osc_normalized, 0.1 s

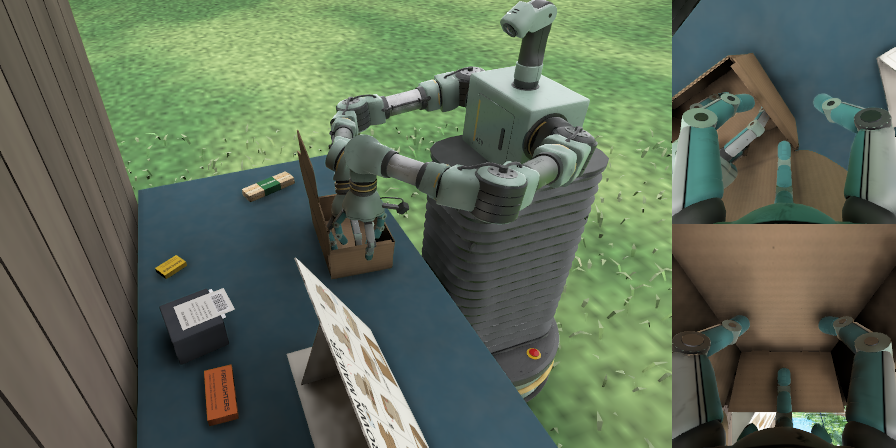R 534 86 28, 4 40 -91, -82 54 20, 87, tips 0 -52 147, 44 27 146, -44 26 146. L 541 172 116, 0 0 -100, 9 100 0, 76, tips 0 46 146, 39 -23 147, -40 -23 147. Base. Camera 866 1004 853, -24 -76 -61, -95 32 -3

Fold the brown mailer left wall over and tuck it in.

[0.000, 0.000, 0.000, 0.000, 0.000, 0.000, -0.34, 0.000, 0.000, 0.000, 0.000, 0.000, 0.000, 0.000, 0.000, 0.000, 0.000, 0.003, 0.000, 0.000, 0.000, 0.000, -0.07, 0.000, 0.000, 0.000, 0.000, 0.000, 0.000, 0.000, 0.000, 0.000, 0.000, 0.000, 0.000]
